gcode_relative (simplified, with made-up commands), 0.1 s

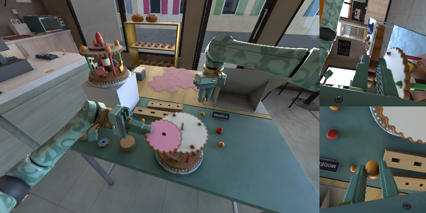R 583 -200 219, 1 0 -100, -19 98 0, 21. L 389 37 238, -31 -94 -10, 3 9 -100, 13. Base. Head 0 41. Camera 168 0 536, 75 0 -66, 0 -100 0

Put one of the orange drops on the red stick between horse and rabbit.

T1 G91 G1 X-0.6 Y2.8 Z8.9 A0.0 B-0.1 C-0.2 S19.5
T2 G91 G1 X13.8 Y-14.8 Z-3.6 A-1.9 B0.7 C-0.4 S13.3
